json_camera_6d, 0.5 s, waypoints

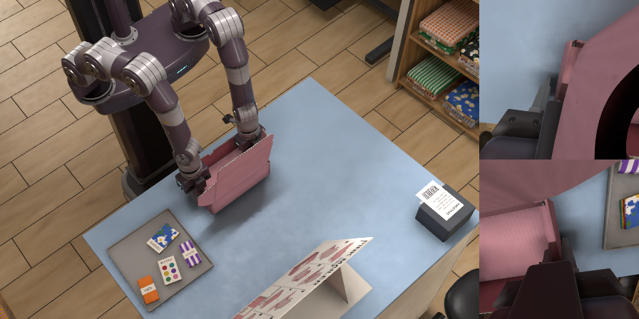R -130 112 1809, 9 63 77, -77 54 -34, 13. L 44 -9 1886, 12 62 78, -77 56 -32, 34. Base. Camera 1584, -7 -55 -83
{"right": {"position": [-0.130, 0.112, 1.809], "rotation": [0.629, 0.564, -0.535, -0.771, 0.536, -0.342], "gripper": 0.013}, "left": {"position": [0.044, -0.009, 1.886], "rotation": [0.629, 0.556, -0.543, -0.767, 0.555, -0.320], "gripper": 0.034}, "base": [0.000, 0.000, 0.000]}

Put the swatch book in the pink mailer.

{"right": {"position": [-0.131, 0.114, 1.814], "rotation": [0.630, 0.562, -0.536, -0.772, 0.529, -0.352], "gripper": 0.034}, "left": {"position": [0.046, -0.010, 1.882], "rotation": [0.625, 0.560, -0.544, -0.770, 0.557, -0.311], "gripper": 0.034}, "base": [0.000, 0.000, 0.000]}
